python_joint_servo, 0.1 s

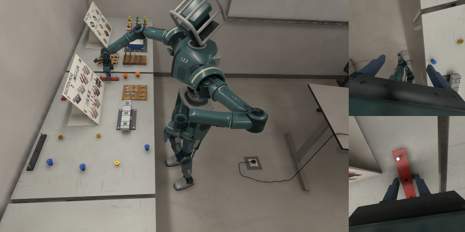R joints 77 58 -111 59 -79 59 -165, 486 -503 872, 1 1 -100, -26 -96 -1, 42. L joints 65 106 -64 134 -84 86 -101, 262 402 1090, 0 0 -100, 77 -64 0, 110. Torso joints 503. Base. Camera 556 998 1970, -28 -63 -72, -94 33 7
right.servo_j([1.345, 1.013, -1.934, 1.036, -1.371, 1.023, -2.885])
right.gripper.move(0.042)
left.servo_j([1.132, 1.856, -1.119, 2.345, -1.468, 1.503, -1.754])
left.gripper.move(0.110)
torso.move(0.503)
base.move(0.000, 0.000, 0.000)

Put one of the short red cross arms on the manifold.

right.servo_j([1.333, 1.006, -1.932, 1.026, -1.368, 1.015, -2.890])
right.gripper.move(0.018)
